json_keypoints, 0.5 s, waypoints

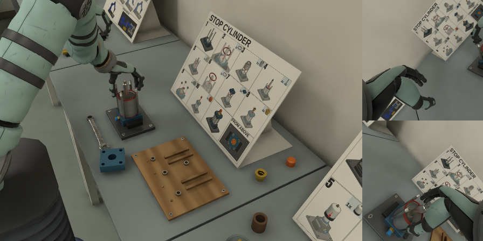R 463 98 122, 0 1 -100, 100 7 0, 63, tips 13 2 104, 20 77 106, 5 77 106. L 462 321 209, 0 0 -100, -100 6 0, 39, tips 13 -14 105, 20 -65 106, 5 -65 105. Camera 221 -711 687, 36 68 -64, 88 -47 0
{"right": {"points": [463.2, 96.6, 241.7, 421.5, 95.4, 121.8, 504.1, 101.0, 121.6], "thumb": [12.5, 1.7, 104.5], "index": [19.8, 76.7, 105.6], "middle": [5.1, 77.4, 105.6]}, "left": {"points": [461.5, 321.1, 329.2, 432.3, 322.5, 209.2, 490.7, 319.2, 209.2], "thumb": [12.7, -13.9, 104.7], "index": [20.0, -65.0, 105.7], "middle": [5.5, -65.2, 105.0]}}

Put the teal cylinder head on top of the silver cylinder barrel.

{"right": {"points": [463.5, 60.5, 301.7, 421.5, 59.3, 181.8, 504.7, 65.0, 181.6], "thumb": [12.6, 1.3, 104.5], "index": [19.7, 76.7, 105.6], "middle": [5.0, 77.6, 105.6]}, "left": {"points": [412.7, 255.2, 309.1, 366.2, 275.7, 189.5, 457.8, 235.6, 188.8], "thumb": [12.7, 6.9, 104.3], "index": [20.0, -85.4, 105.7], "middle": [5.5, -85.4, 105.0]}}
